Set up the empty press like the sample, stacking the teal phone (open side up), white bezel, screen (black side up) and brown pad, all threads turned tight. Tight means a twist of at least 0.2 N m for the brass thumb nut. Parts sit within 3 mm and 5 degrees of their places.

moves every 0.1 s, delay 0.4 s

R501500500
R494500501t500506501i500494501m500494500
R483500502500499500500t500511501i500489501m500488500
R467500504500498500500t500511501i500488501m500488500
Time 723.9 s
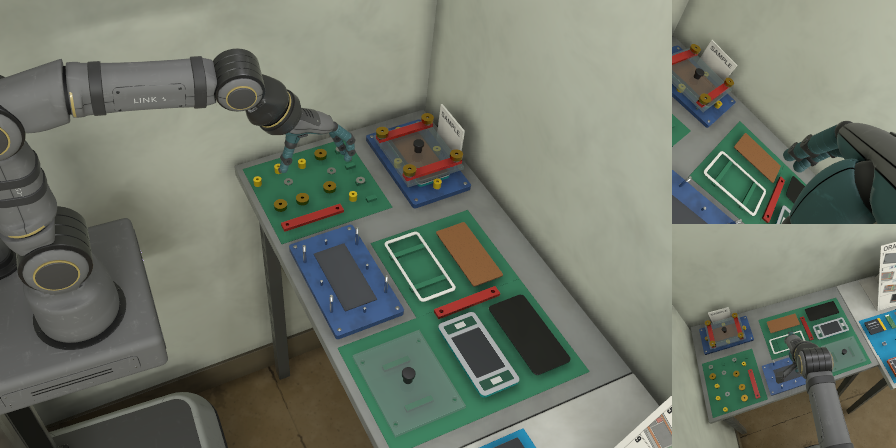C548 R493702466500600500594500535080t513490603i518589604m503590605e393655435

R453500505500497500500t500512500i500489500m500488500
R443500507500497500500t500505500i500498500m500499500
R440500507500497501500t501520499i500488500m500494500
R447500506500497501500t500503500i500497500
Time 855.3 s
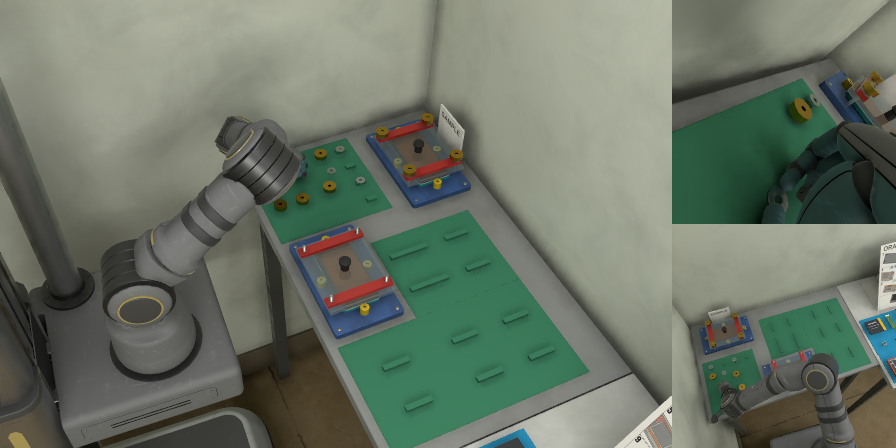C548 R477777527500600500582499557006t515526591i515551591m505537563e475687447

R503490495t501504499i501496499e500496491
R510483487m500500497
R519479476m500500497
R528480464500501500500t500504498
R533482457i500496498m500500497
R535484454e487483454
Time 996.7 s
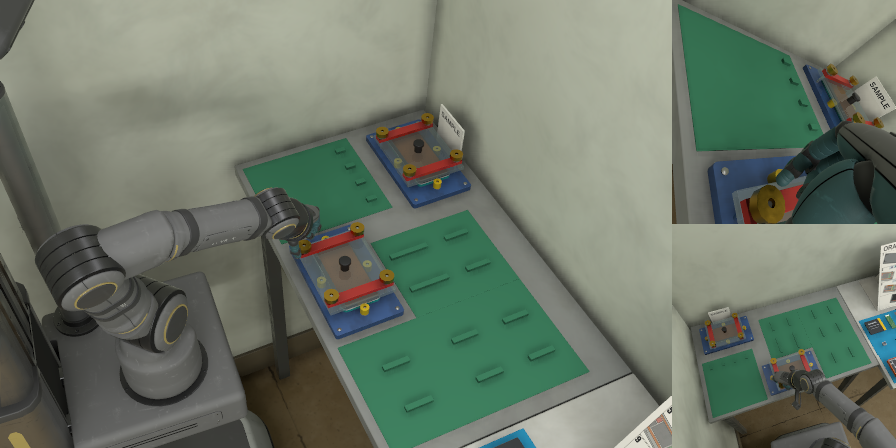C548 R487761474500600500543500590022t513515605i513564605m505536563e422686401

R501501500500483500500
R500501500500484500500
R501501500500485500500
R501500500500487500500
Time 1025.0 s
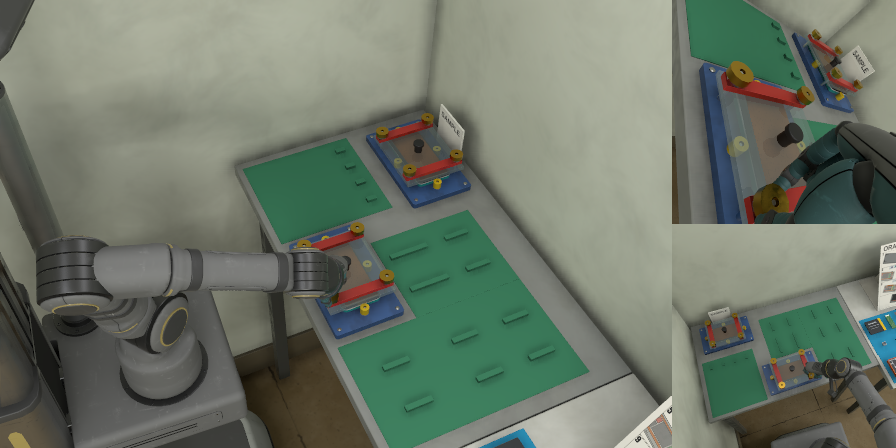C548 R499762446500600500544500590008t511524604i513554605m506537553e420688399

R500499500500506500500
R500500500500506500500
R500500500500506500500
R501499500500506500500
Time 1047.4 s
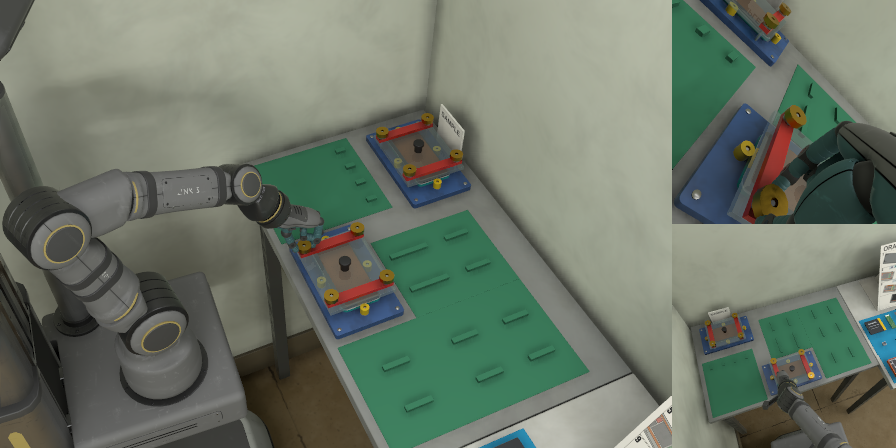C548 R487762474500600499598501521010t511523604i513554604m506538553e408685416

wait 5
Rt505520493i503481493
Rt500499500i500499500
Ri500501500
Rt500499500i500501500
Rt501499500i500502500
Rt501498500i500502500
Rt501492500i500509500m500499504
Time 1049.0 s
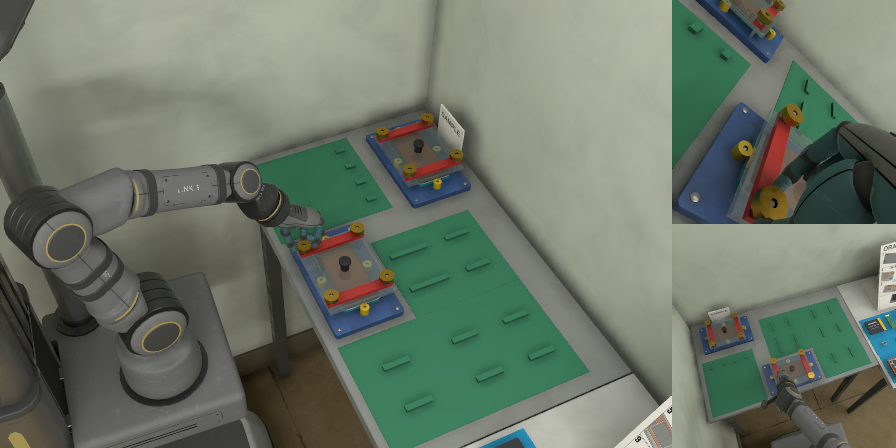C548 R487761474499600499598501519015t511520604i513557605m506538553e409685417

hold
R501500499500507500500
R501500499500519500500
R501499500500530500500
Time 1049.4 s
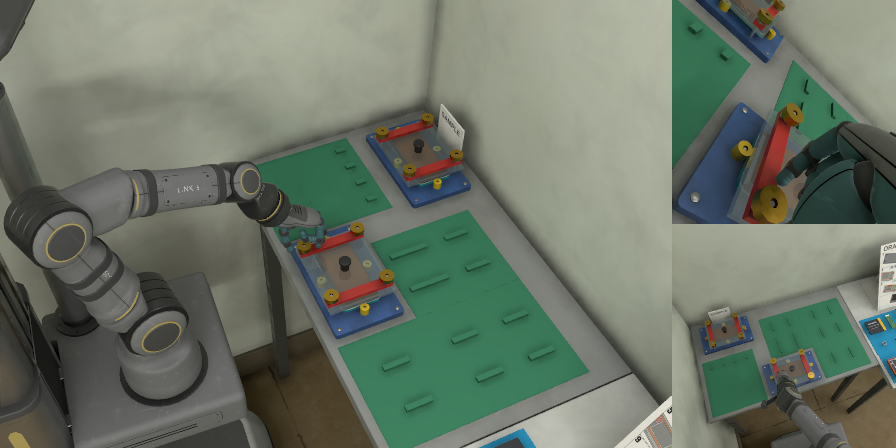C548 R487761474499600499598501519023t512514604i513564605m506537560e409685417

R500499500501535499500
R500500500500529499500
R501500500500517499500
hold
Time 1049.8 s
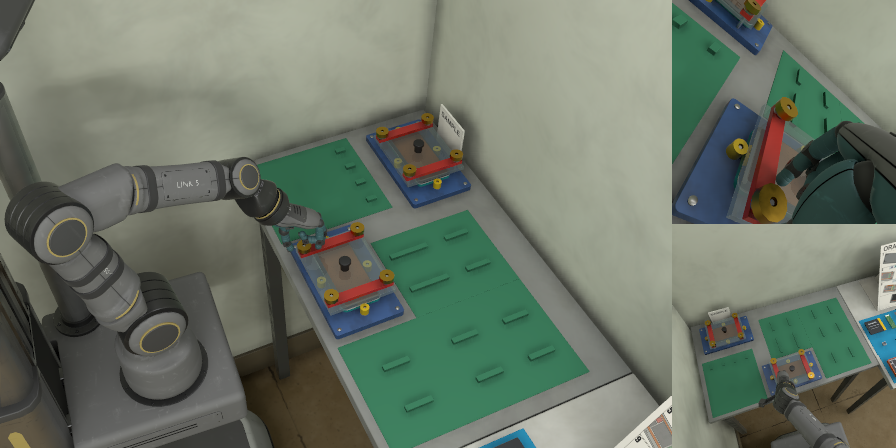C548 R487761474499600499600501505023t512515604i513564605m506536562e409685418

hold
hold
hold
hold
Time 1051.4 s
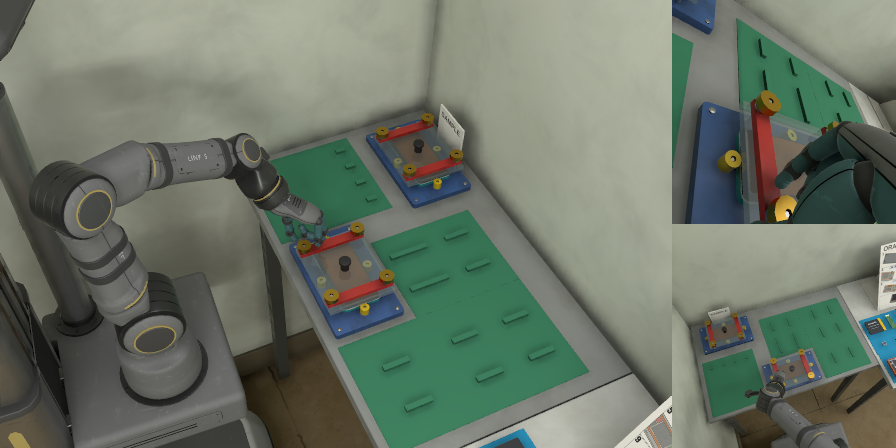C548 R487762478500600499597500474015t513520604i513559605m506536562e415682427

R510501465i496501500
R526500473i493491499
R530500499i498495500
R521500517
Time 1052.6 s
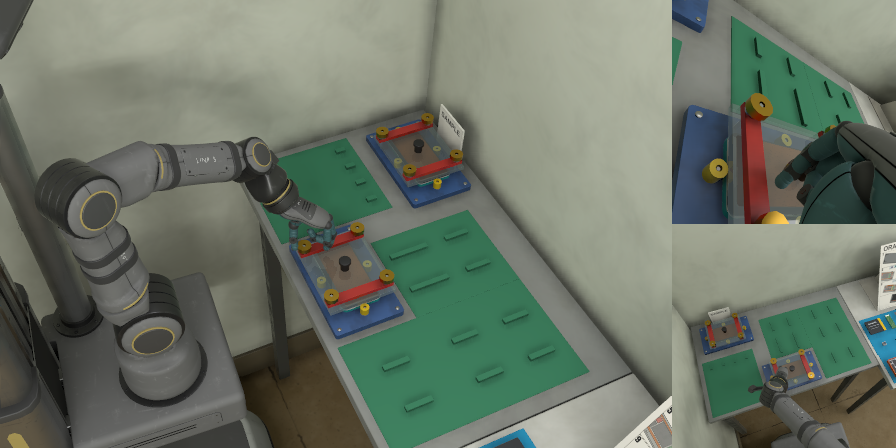C548 R491762476500600500597500474028t502508604i513561605m505536562e417682427

hold
hold
R501499500500487500500t499497500i500502500
R501499499500474500500
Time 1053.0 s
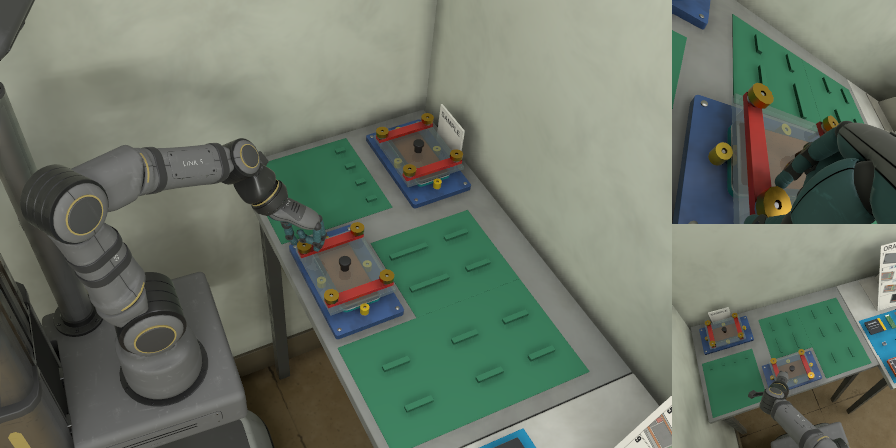C548 R487762474500600500597500474017t516519605i513561605m505536562e412683425

R501499499500464500500
R501500499500465500500
R501500500500475500500
hold
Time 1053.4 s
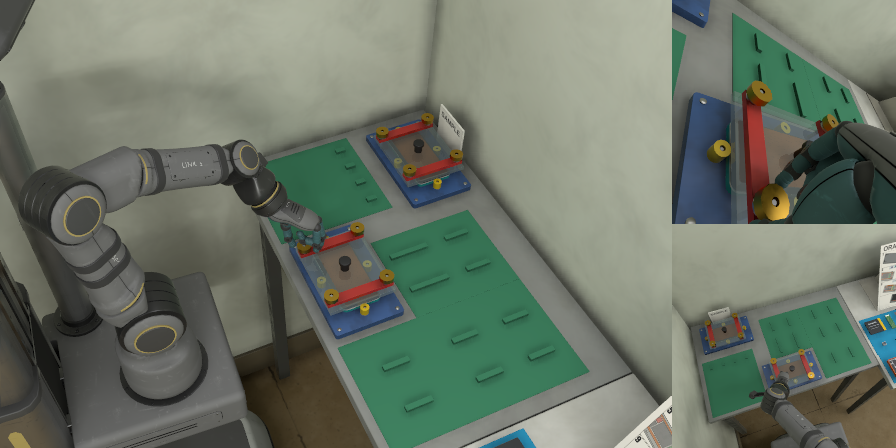C548 R487762474500600500597500477019t513517605i513562605m505536562e411683424

hold
hold
hold
Rt500506500i500495500
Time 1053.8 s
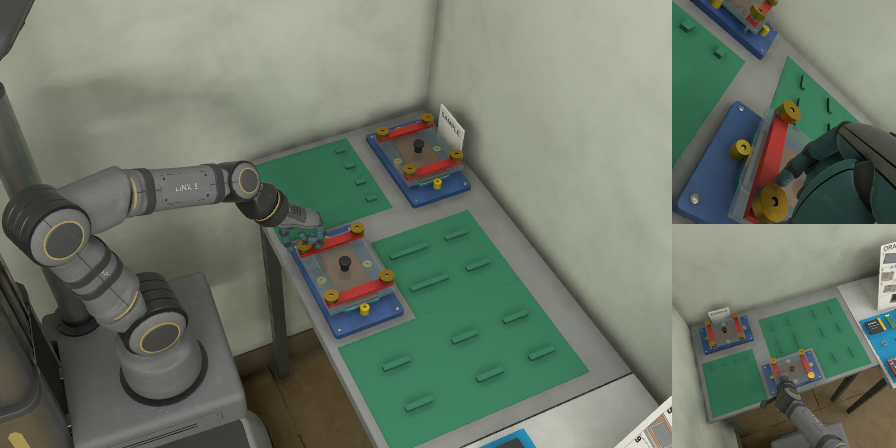C548 R487762474500600500598500518022t513515605i513563605m505536562e408685417

hold
Rt500506500i500495500
Rt500505500i500495500
Rt500505500i500495500
Rt500500499i500495500
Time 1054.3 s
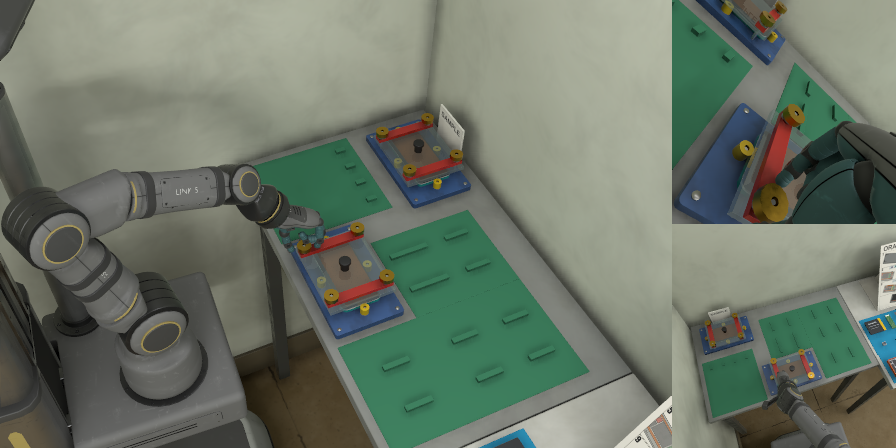C548 R486762474500600500598500521019t513518605i513562605m505536562e408685416

Rt500507498i500493498
Rt502522492i503479492m501500499
Rt504535484i506467483m501500497
Rt505539480i507464480
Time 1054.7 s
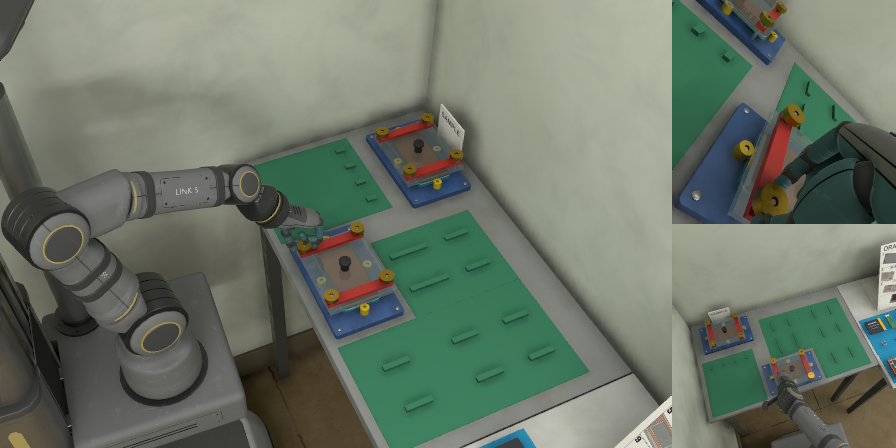C548 R486762474500600500598500521012t513522605i513557606m505536562e408685416

Rt506538480i507465480m500500497
Rm500500497
Ri507465479
Rm500500497
R501500499500504500500
R501500499500512500500
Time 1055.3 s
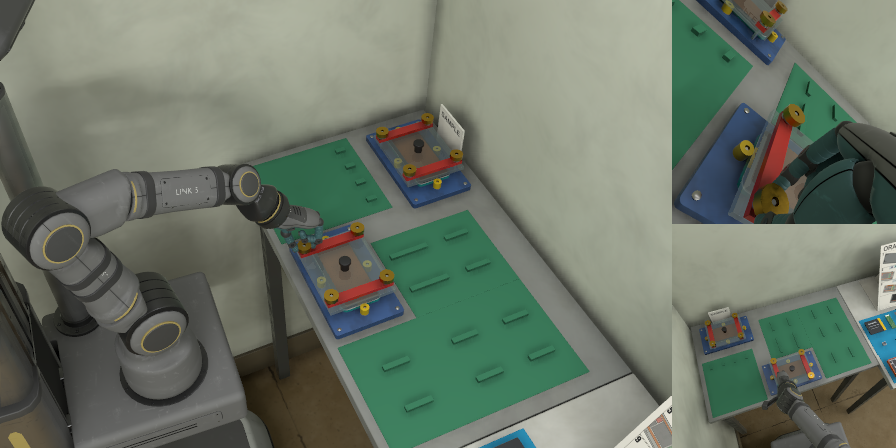C548 R486762474500600500598500521008t512524604i514554605m506536559e408685416

R501500499500518500500m500501498
R501500499500520500500
R501500499500518500500t509538480
R501500498500517501500
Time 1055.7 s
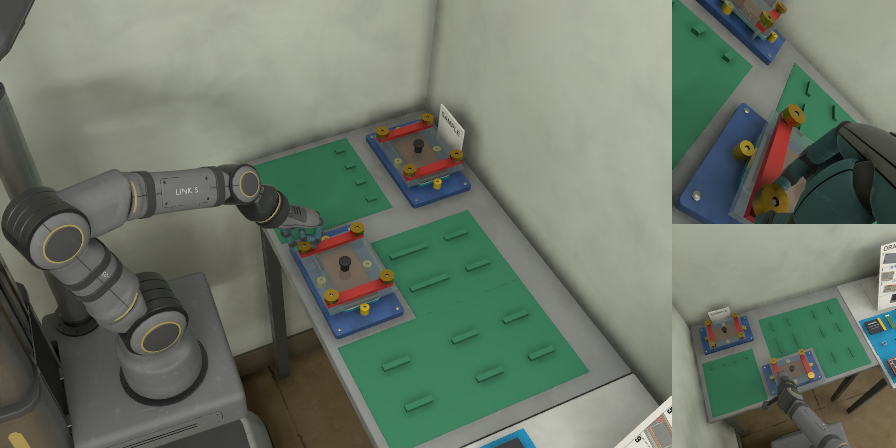C548 R486762474500600500598500520008t511524604i513554605m506536555e408685417

R501499498500517501500t513538480m500501499
R501499498500517501500
R501500498500517500500
R501500498500517500500
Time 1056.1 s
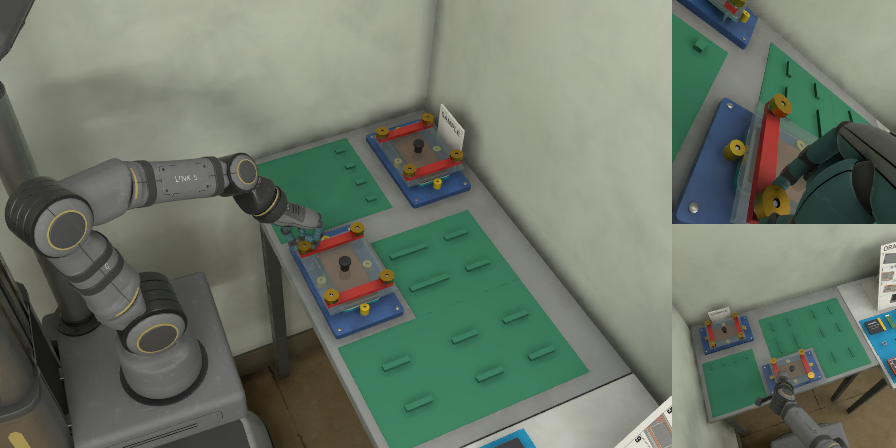C548 R486762474500600500600500498008t507525604i514554605m506537554e408685421

R500499498499515500500t515538479i506466480
R500499498499511500500
R500500498500508500500
R500499498500507500500t517538478
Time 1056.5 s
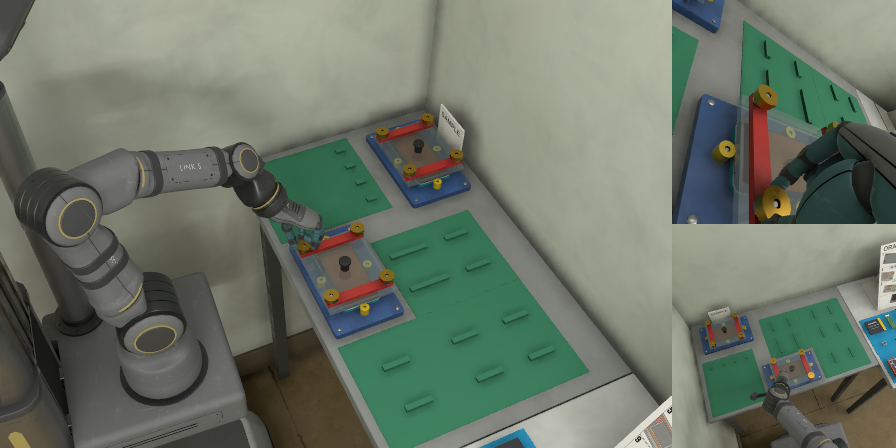C548 R487762474500600501598500478009t506525604i514554605m506538553e411684425

R500499498500506501500
R500499498500506501500
R501500498500506501500
R501500498500506500500
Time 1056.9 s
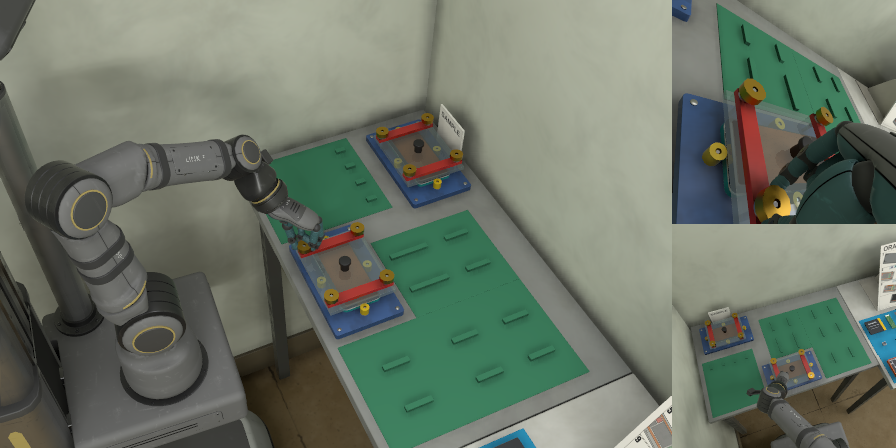C548 R487762474500600500594500465008t506525604i515554605m506538553e413683427

R500499498500506500500
R500499498500506500500t517539478
R500500498500507501500
R500500499500507501500
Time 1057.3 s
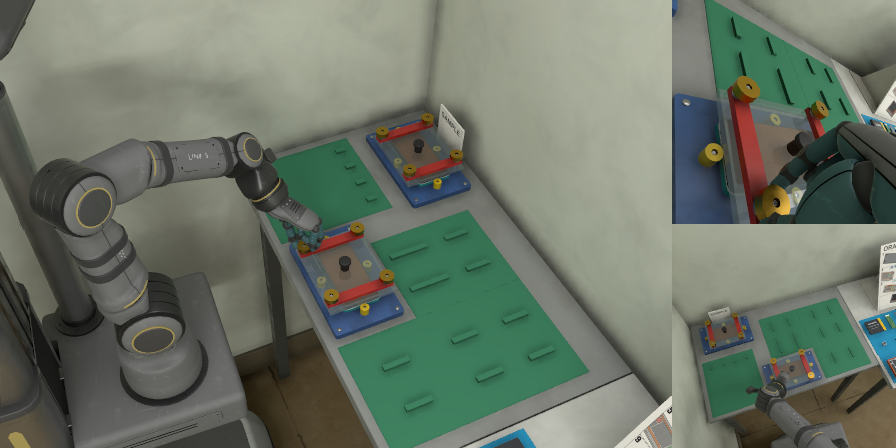C548 R487762474500600500591500459009t507525604i515554605m506538553e415683428

R501500499500507500500
R501499499500506500500t517539477i506466480
R501499499500506500500
R501500500500499500500
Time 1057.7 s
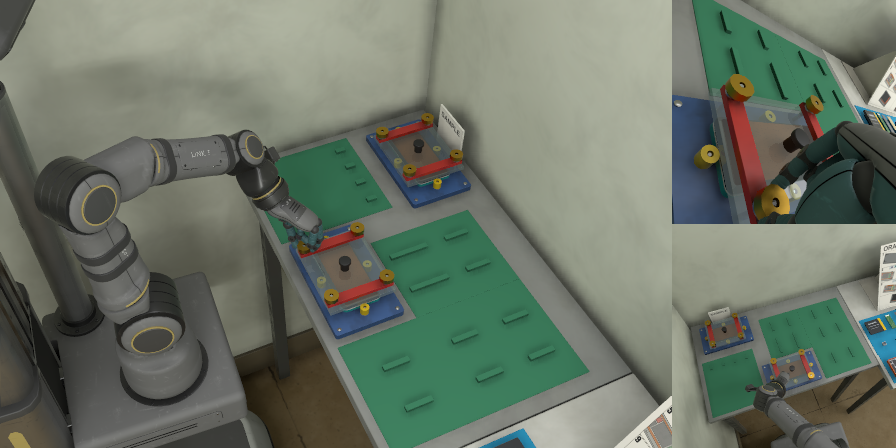C548 R487762474500600500588500453009t509524604i515554605m506538553e416682428

R501500500
hold
Rt516539477i507466481
hold
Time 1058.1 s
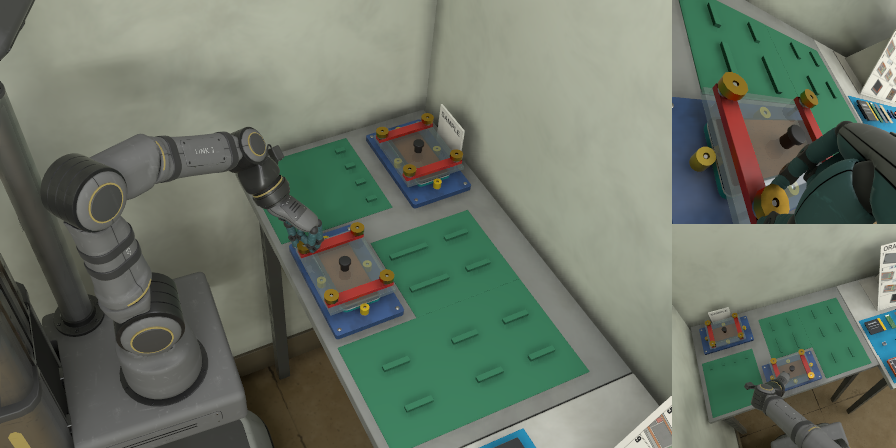C548 R487762474500600500585500447009t510524604i514554605m506538553e418682429

Rt512528488i503476490
Rt503507498i501494498
Rt499499500i500501500
Rt499498500i499501500
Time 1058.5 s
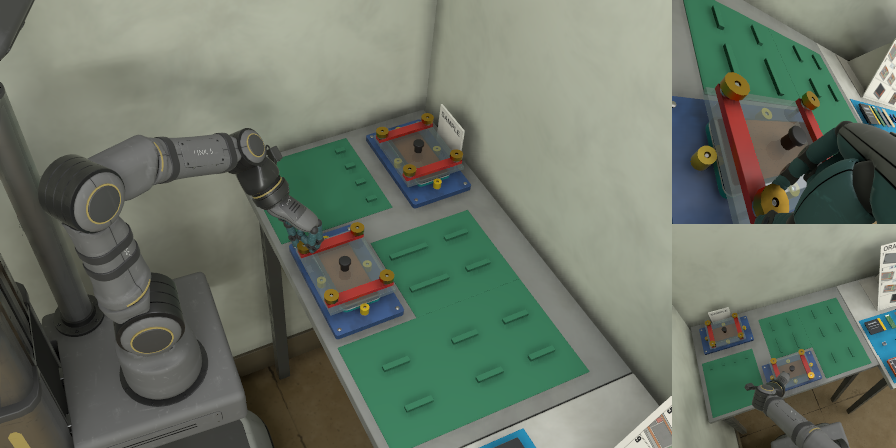C548 R487762474500600500586500450010t511524604i514554605m506538553e417682429

R501500500t500498500i499501500
Rt501498500i500502500
Rt502492500i500507500m500499502
Rt502492500i499510500m500500505
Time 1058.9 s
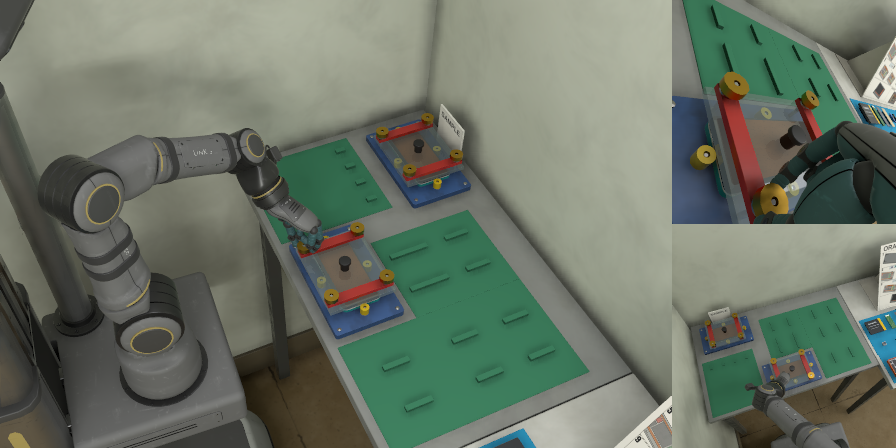C548 R486762474500600500586500449012t511523604i515556605m506538553e417682429

Rt502495500i499507500m500500505
Ri499502500m500500505
R501496499t501501500i500498500m500500504
R501486498m500499504
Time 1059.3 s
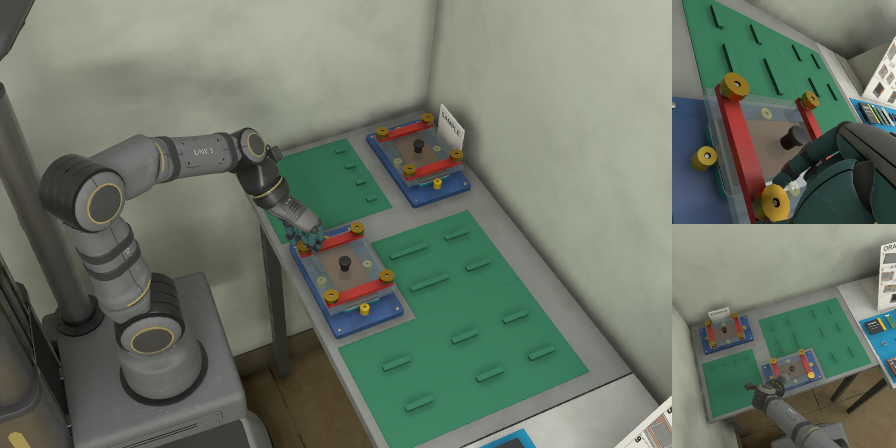C548 R487762474500600500586500449019t511517604i514560605m506538554e418682429

R504476492500498500500
R511473476500495500500i499500500
R518477460500491500500m500500501
R523487448500487500500
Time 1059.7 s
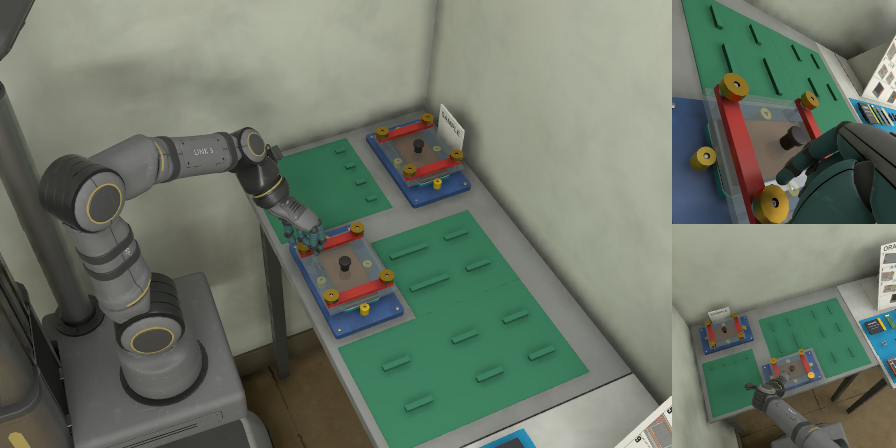C548 R487761474500600500586500449024t513514604i513564605m506537560e418682429

R525498445500485500500
R523512449499485500500
R518522460499485500500
R510526476499486500500
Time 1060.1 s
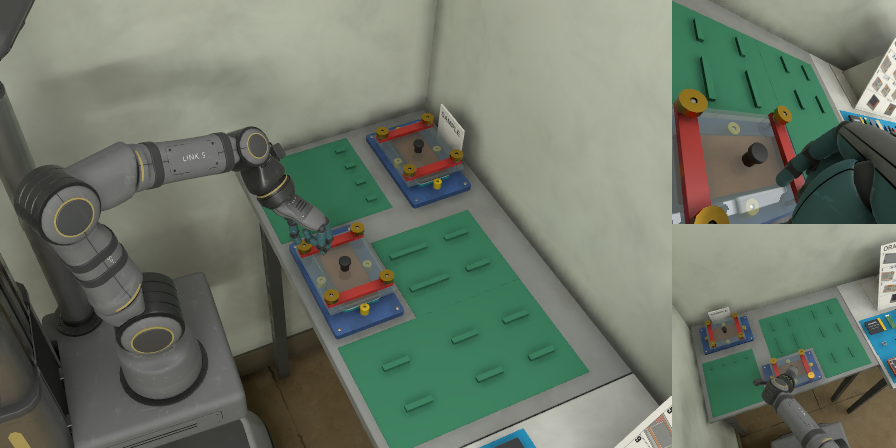C548 R491752464500600500590500455023t513515604i512564605m506537562e410684425

R505523490499489500500
R501514498500493500500
hold
hold
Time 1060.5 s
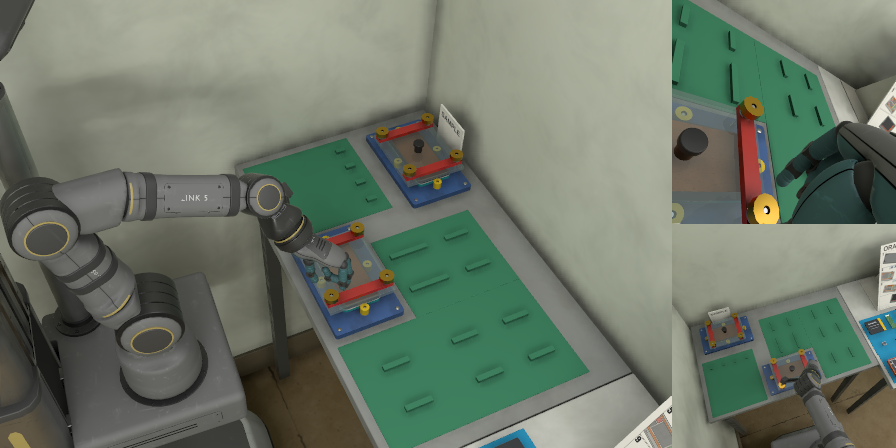C548 R498757448500600500596501473023t513515604i512564605m506537562e404686421

R501500500
hold
Rt500504500i500496500
Rt500505500i500495500
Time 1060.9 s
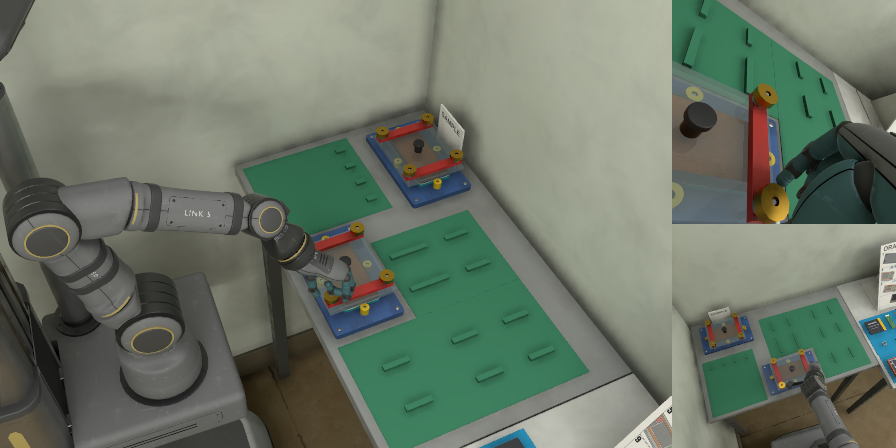C548 R499762446500600500598500481023t513515604i512564605m506537562e405686420

R501500499i500495500
Rt500504500i500495500
Rt500504500i500495500
Ri501495500
Rt500504500i501499500
Rt500502499i501496499
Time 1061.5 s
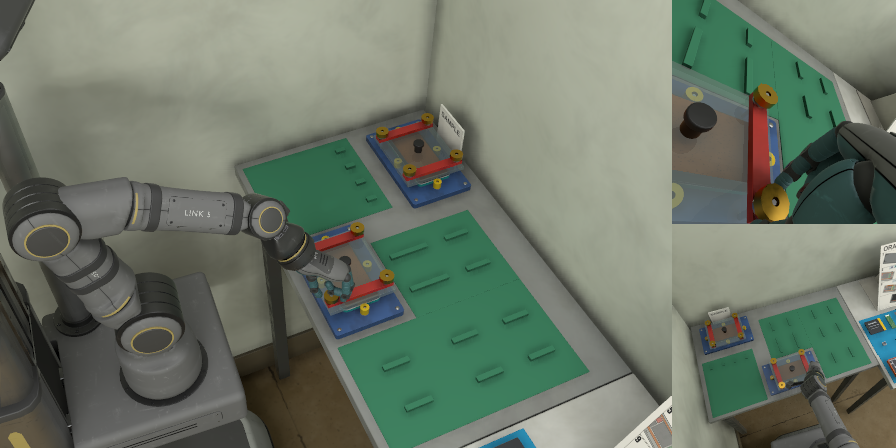C548 R499762446500600500598500481017t513519604i512560605m506537562e405686420

Rt502518494i503481493m500500498
Rt503531486i505468484m500500497
Rt505537481i507463478
Ri506464479m500500497
Rm500500497
hold
R501499500500503500500m500500497
R501499500500510500500
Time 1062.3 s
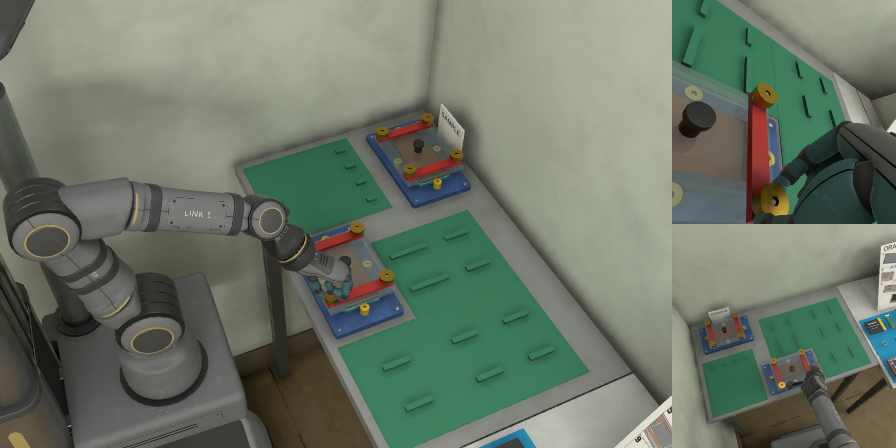C548 R499762446500600500598500481009t512524604i514554605m506537559e405686421

R501500500500517500500
R501500500500519500500t507536481m500500498
R501499500500518500500
R501499500500517500500
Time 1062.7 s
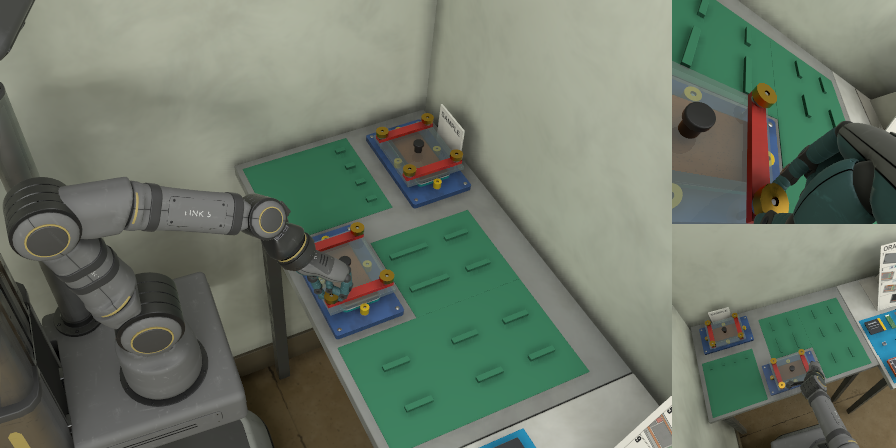C548 R499762446500600500598500479009t512524604i514554605m506537556e405685421

R501499500500516500500t508536481m500501499
R501500500500516500500
R501500500500516500500
R501500500500516500500
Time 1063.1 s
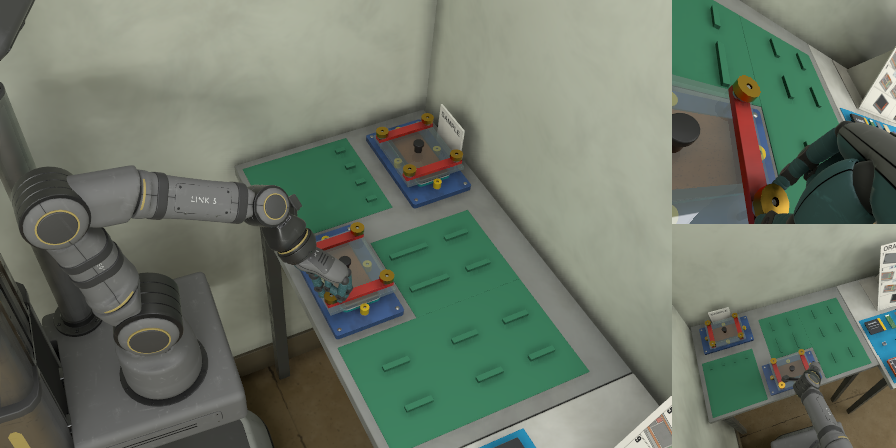C548 R499762446500600500591500458009t511524604i514554605m506537554e407685425

R501499500500516500500
R501499500500516500500
R501499500500516501500
R501500499500516501500t510536481i507465480
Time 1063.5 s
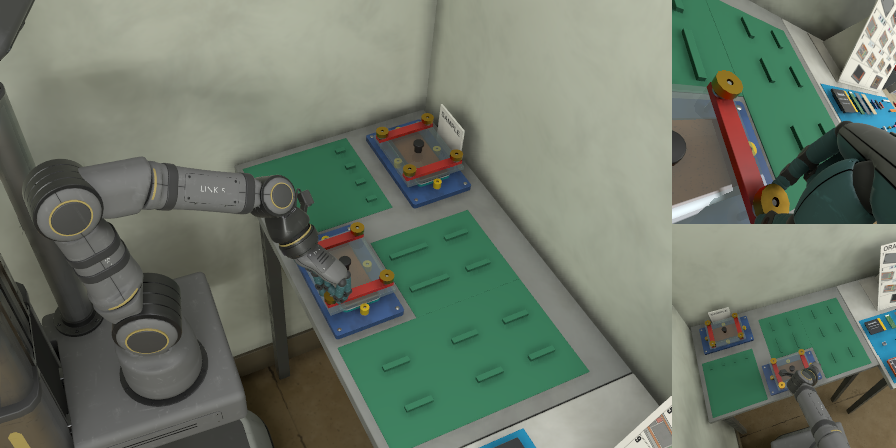C548 R499762446500600500581500441009t511524604i514554605m506538553e411683427

R501500500500516500500
R500499500500516500500
R500499500500516500500
R501500500500517500500
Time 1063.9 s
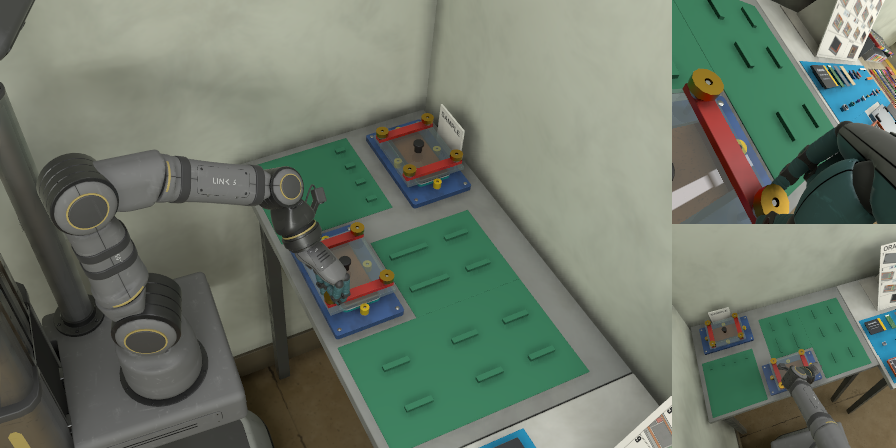C548 R499762446500600500568500426009t510524604i514554605m506538553e416682429

R501500500500517500500
R501499500500516500500
R501499500500516500500
R500500500500516500500
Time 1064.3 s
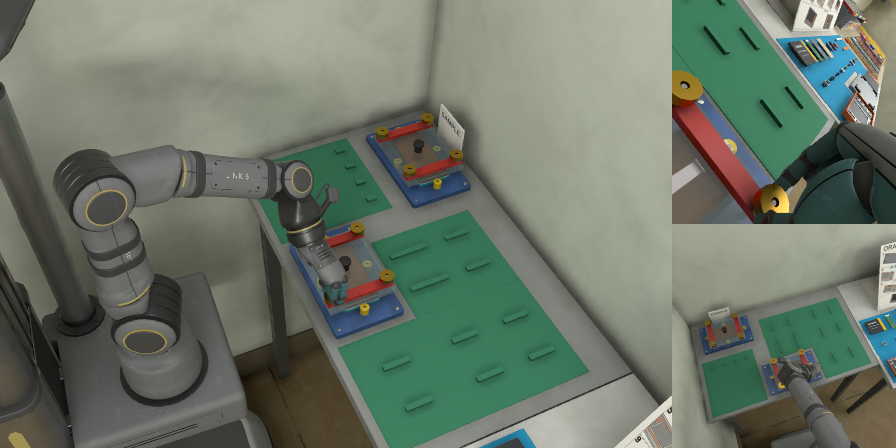C548 R499762446500600500552500414009t512524604i513554605m506538553e421682430

R500500500500515500500
R500499500500510501500t511536480
hold
hold
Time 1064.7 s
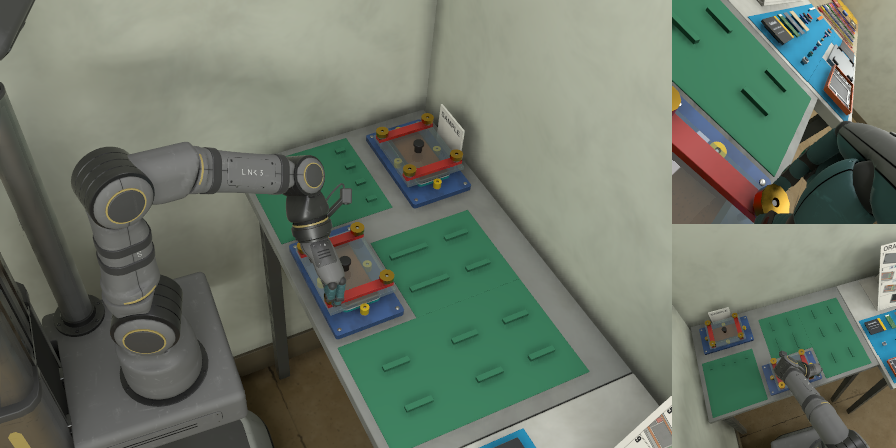C548 R499762446500600500534500406009t511524604i513554605m506538553e427682431

hold
Rt507525490i505475490
Rt501506499i501494499
Rt500499500i500501500
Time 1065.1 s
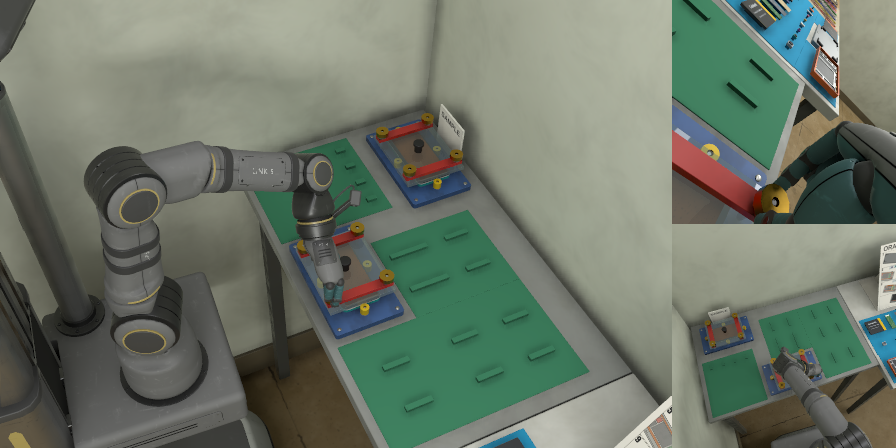C548 R499762446500600500523500403009t512524604i513554605m506538553e431682431

R501500499t500498500
Ri500501499
Rt500498500i500501500
Rt501493500i500507500m500499502
Rt501491500i500509500m500499505
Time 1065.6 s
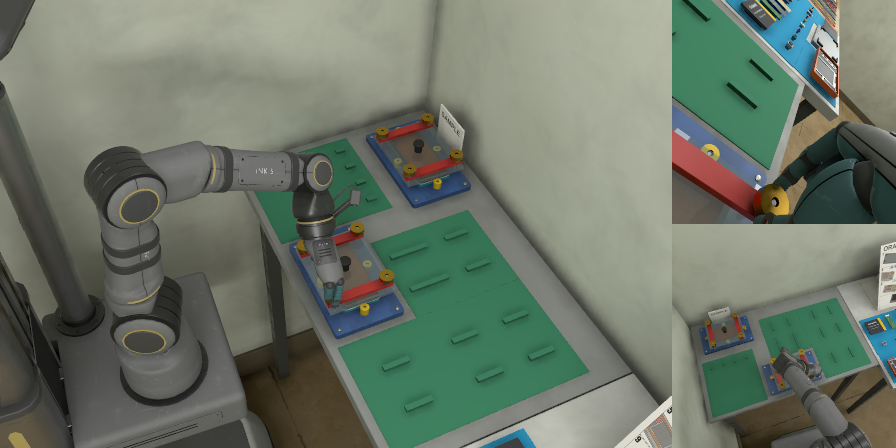C548 R499762446500600500523500403012t511522604i513557606m506538553e431682431

Rt501494500i500506500m500498506
Rt501498500i500501500m500499506
Ri500499500m499500505
hold
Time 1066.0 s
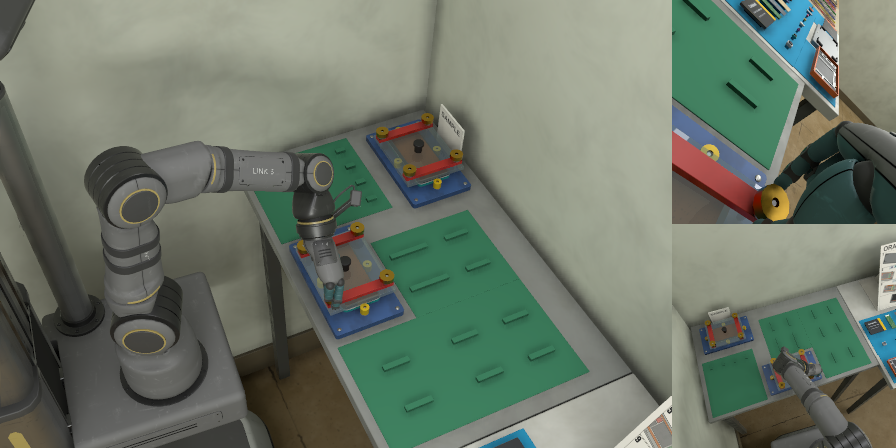C548 R499762446500600500523500403018t512518604i513560605m506537554e431682431

R500500500500496500500
R500500500500483500500
R500499500500468500500
R500499500500456500500
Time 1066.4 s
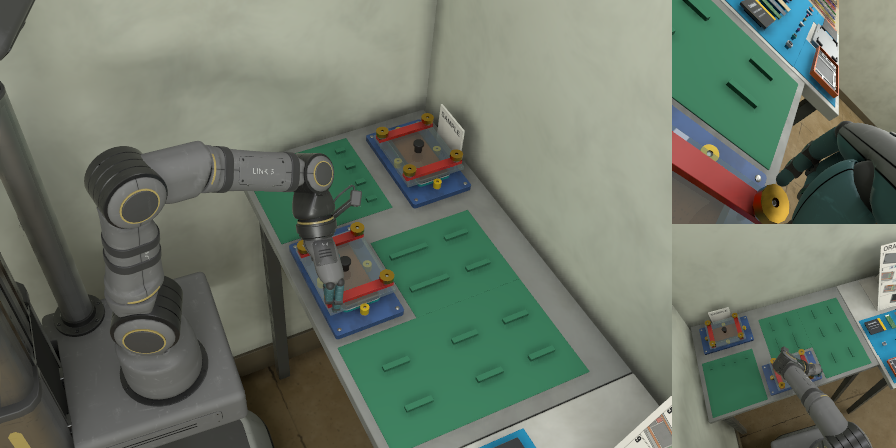C548 R499762446500600500523500403023t513514604i513564605m505536561e431682431

R501499500500451500500
R501500499500452500500
R501500499500459499500
R500500499500475499500
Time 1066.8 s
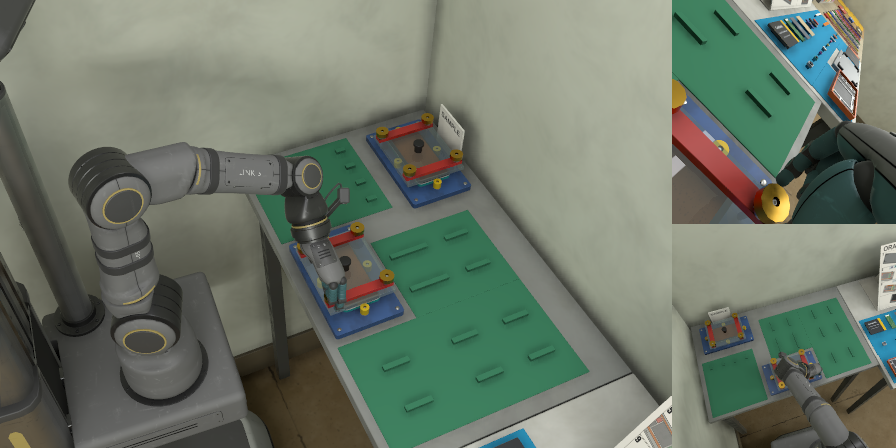C548 R499762446499600500546500411023t513514604i513564605m505536562e426682431

R500500500500489500500
hold
hold
hold
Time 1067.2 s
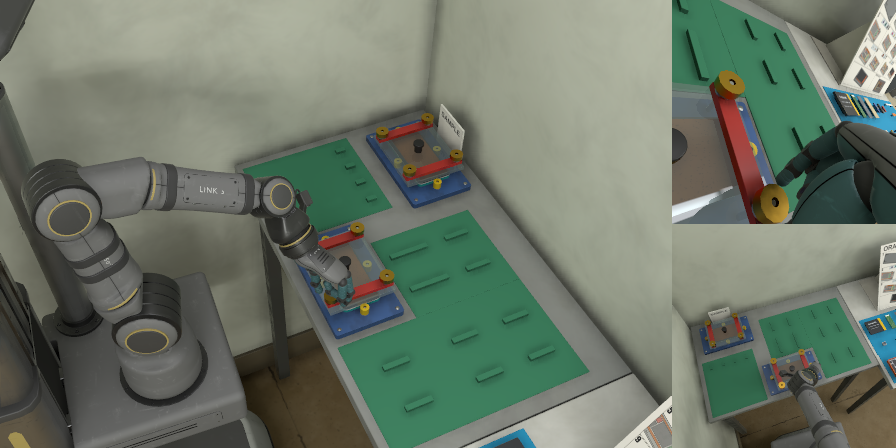C548 R499762446500600500586500449023t513514604i513564605m505536562e411684427

Rt500503500i500496500
Rt500505500i500495500
hold
Rt500504500i500495500
Rt500503500i500495500
Rt500503500i500495500
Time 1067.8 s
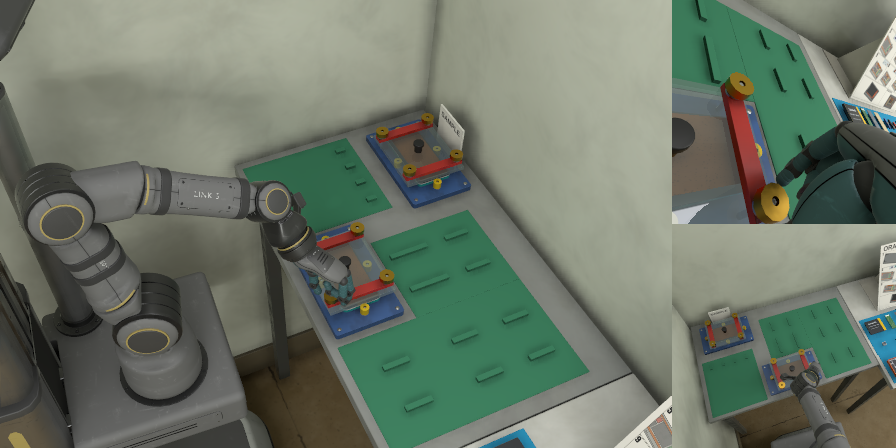C548 R499762446500600500588500453022t513515604i513563605m505536562e409684426

Rt500503500i500495500
Rt500504500i500500499
hold
Rt501509498i502488497
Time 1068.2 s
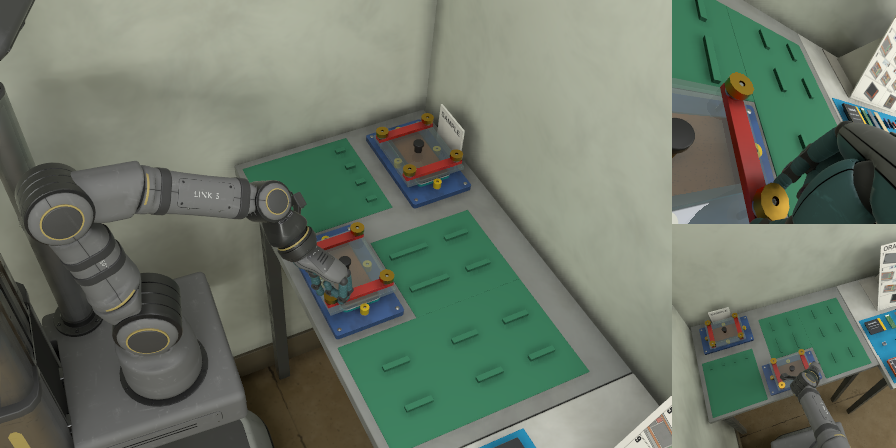C548 R499762446500600500588500453015t513520604i513558605m505536562e409684426

Rt502523492i504473490m500500498
Rt503526490i505471488m500500497
Rt502520493i503477491
Rt503522491i503476490m500500497
Rt504525489i505473488
Rt505529487i506470485m500500497
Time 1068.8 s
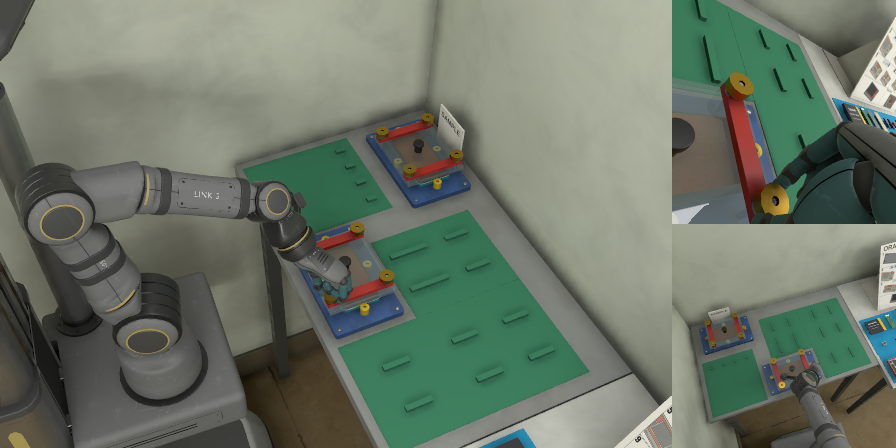C548 R499762446500600500588500453010t513523604i514555605m505537562e409684426

R500499500500502500500t505532485i507467483
R500499500500510500500t506535482i508464479m500500497
R501500500500517500500t506536481
R501500500500520500500m500500498
R500499499500519500500m500501498
R500499499500517500500
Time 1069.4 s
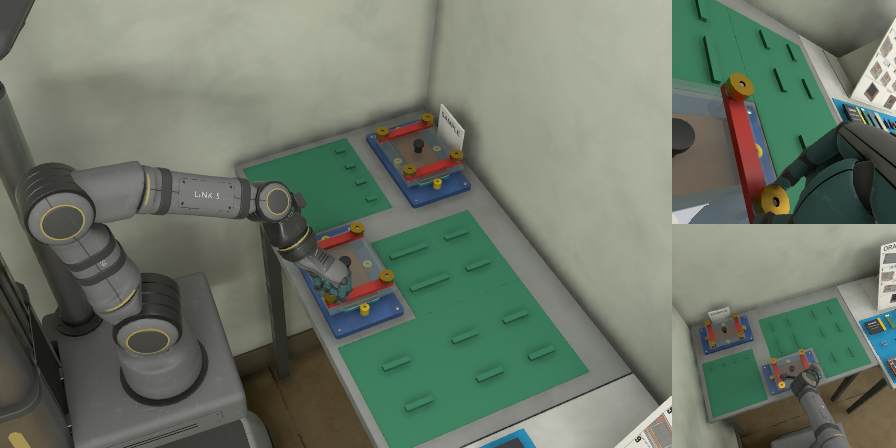C548 R499762446500600500588500453009t512524604i513554605m505537557e409684426

R500499499500515500500
R499500499500512500500t513536481
R499500498500509501500
R499499498500507501500
